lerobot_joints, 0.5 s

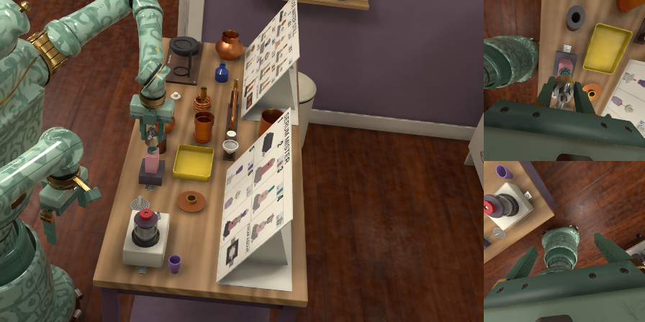R joints 127 38 -99 123 -102 103 -129, 402 -130 1000, 0 0 -100, 0 -100 0, 110. L joints -32 116 40 133 124 -88 12, 385 299 918, -1 3 -100, 96 28 0, 36. Torso joints 239. Base. Camera 1005 -925 2066, -21 72 -66, 92 37 11
{"right_j1.pos": 127.1, "right_j2.pos": 38.0, "right_j3.pos": -98.9, "right_j4.pos": 123.2, "right_j5.pos": -102.2, "right_j6.pos": 102.9, "right_j7.pos": -129.3, "right_grip.pos": 100, "left_j1.pos": -32.1, "left_j2.pos": 115.8, "left_j3.pos": 39.9, "left_j4.pos": 133.0, "left_j5.pos": 123.9, "left_j6.pos": -88.4, "left_j7.pos": 11.5, "left_grip.pos": 33, "t1.pos": 238.8, "forward.pos": 0.0, "left.pos": 0.0, "turn_left.pos": 0.0}

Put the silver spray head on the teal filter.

{"right_j1.pos": 126.9, "right_j2.pos": 38.0, "right_j3.pos": -99.0, "right_j4.pos": 123.2, "right_j5.pos": -102.2, "right_j6.pos": 102.7, "right_j7.pos": -129.2, "right_grip.pos": 100, "left_j1.pos": -32.9, "left_j2.pos": 115.3, "left_j3.pos": 40.2, "left_j4.pos": 133.0, "left_j5.pos": 123.1, "left_j6.pos": -87.6, "left_j7.pos": 11.2, "left_grip.pos": 24, "t1.pos": 239.7, "forward.pos": 0.0, "left.pos": 0.0, "turn_left.pos": 0.0}
